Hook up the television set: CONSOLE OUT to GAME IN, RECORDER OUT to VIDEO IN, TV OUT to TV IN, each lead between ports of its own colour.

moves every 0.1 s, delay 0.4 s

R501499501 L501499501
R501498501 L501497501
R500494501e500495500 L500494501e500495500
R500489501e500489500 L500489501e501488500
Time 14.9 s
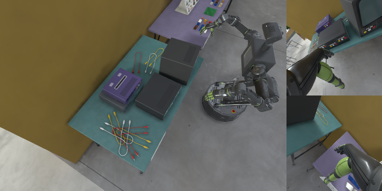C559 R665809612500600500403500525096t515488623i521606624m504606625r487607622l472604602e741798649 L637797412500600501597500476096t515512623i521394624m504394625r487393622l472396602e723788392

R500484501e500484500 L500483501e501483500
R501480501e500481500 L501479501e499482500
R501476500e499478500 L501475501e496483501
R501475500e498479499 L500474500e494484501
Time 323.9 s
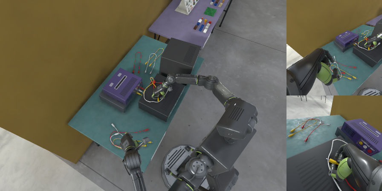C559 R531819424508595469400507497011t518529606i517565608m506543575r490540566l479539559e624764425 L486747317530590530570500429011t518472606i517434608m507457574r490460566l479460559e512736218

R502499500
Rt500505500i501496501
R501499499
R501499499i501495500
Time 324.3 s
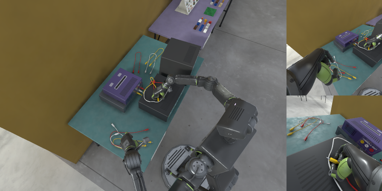C559 R531821424507595469400507497011t518529606i518565607m506543575r490540566l479539559e624765425 L486747317530590530570500429011t518472606i517434608m507457574r490460566l479460559e512736218

Rt500502500i500495500
Ri500495500
Rt500502500i500495500
Rt500501498i500497498m500500499
Rt501508495i502491494m500500497r500500498l500500498
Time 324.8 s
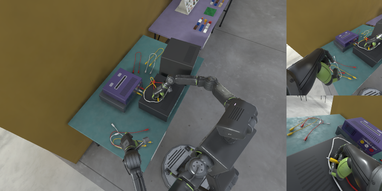C559 R531821424508595469400507497004t518533607i519561608m506543575r490540566l479539559e624765425 L486747317530590530570500429011t518472606i517434608m507457574r490460566l479460559e512736218

Rt502515491i503486490r500500497
Rt502516491i503485490m500500497r500500497l501500497
Rt502515492i503485491m500500497r500500497
Rt501511495i501489494m500500497r500500497l501501498
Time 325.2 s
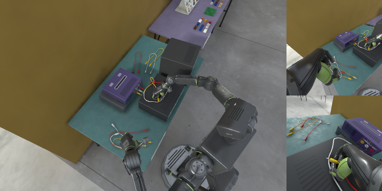C559 R531821424508595469400507497002t517534606i518557608m506543574r490540566l479539559e624765425 L486747317530590530570500429011t518472606i517434608m507457574r490460566l479460559e512736218

Rt500507497i501492497m500500497r500500497l500500498
R502500500m500500497r500500497l500500498
Rm500500497l500500498
Rm500500497r500501497l500501498
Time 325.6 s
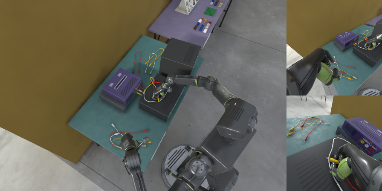C559 R531821424508595469400507497000t518535605i519557607m506543570r490540563l479539556e624765425 L486747317530590530570500429011t518472606i517434608m507457574r490460566l479460559e512736218

hold
R501501500m500501498l500501498
Rr499501499
R502498500t502509496i502491495m500501499l500501499
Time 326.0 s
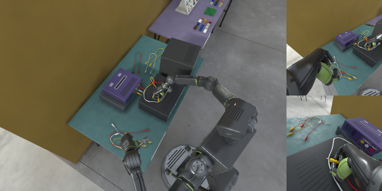C559 R531821424507595469400507497000t517535606i519557608m506543566r491540559l479540554e624765425 L486747317530590530570500429011t518472606i517434608m507457574r490460566l479460559e512736218

R502495500t502511494i502489493m500501499r499501499
R501491500t502510495i502490494r500502499
R501488500t501507497i501492496
hold
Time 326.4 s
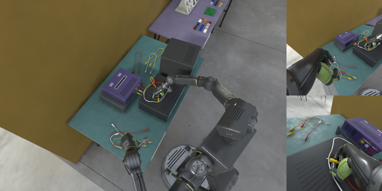C559 R531821424507595469400507497001t517535606i519556608m506544564r490541557l478541551e624765425 L486747317530590530570500429011t518472606i517434608m507457574r490460566l479460559e512736219

R501496500
Rt501508496
hold
hold
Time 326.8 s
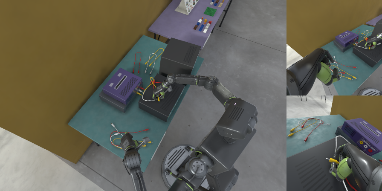C559 R531818424508595469400507497001t518534606i520556608m506545563r490543556l478542551e625764425 L486747317530590530570500429011t518472606i517434608m507457574r490460566l479460559e512736218

R503487500500505500500
R506475501500509499500
R509468503500513499500e515479510
R510466504500517498500t501510495i501491494
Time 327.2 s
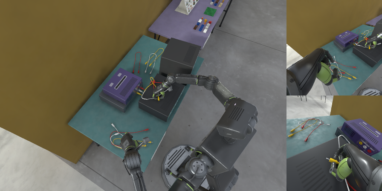C559 R531818424508595469400507497001t518534606i519556608m506545563r490543556l478542551e624764425 L486747317530590530570500429011t518472606i517434608m507457574r490460566l479460559e512736218

R511469505499518498500t501509496i501492495
R511474505499518498500t501510495i502490494
R511478506499518497500t501512494i502488493
R511480506499518497500t502514493i503487492
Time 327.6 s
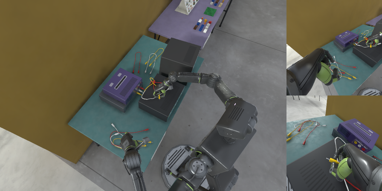C559 R533808425504595468401508513001t518534606i519556608m506545563r490543556l478542551e631756429 L486747317530590530570500429011t518472606i517434608m507457574r490460566l479460559e512736218

R511484506498518498500t502513493
R512486506498519498500t502509495i499492495m500500499l500500499
R512488506498518498500t501507496i501493496
R511488507498518498500
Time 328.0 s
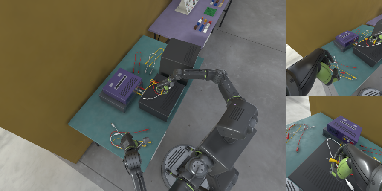C559 R537797427498594467409512539001t518534606i522556608m506545563r490543556l478542551e638749431 L486747317530590530570500429011t518472606i517434608m507457574r490460566l479460559e512736218

R511490506497518498500
R512492506497518498500m500500501l500500501e507491501
R513493506497518498500
R514493504497518497500
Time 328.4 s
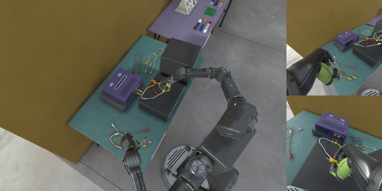C559 R542791429491593465424516562001t518534606i519556608m506545562r490543556l478542550e642746432 L486747317530590530570500429011t518472606i517434608m507457574r490460566l479460559e512736218

R515495503496518497500
R515496502495517497500
R516497501495517497500
R516498501495518497500
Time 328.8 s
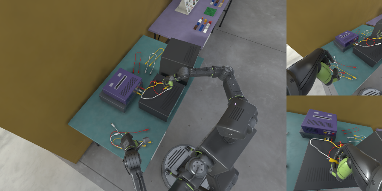C559 R546788432484592464444521580001t518535606i518556608m506545563r490543556l478542551e645743432 L486747317530590530570500429011t518472606i517434608m507457574r490460566l479460559e512736218

R517499500494517498500
R518500498493516498500
R519502497492517498500
R519503497492517498500
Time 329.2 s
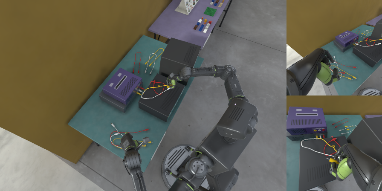C559 R552787433478590463468530590001t518535606i518556608m506545563r490543556l478542551e648743432 L486747317530590530570500429011t518472606i517434608m507457574r490460566l479460559e512736219

R520504496492516499500
R520504495491515499500e514500498
R520505495491514500500e515499498 Le500500500
R518505495492513500500
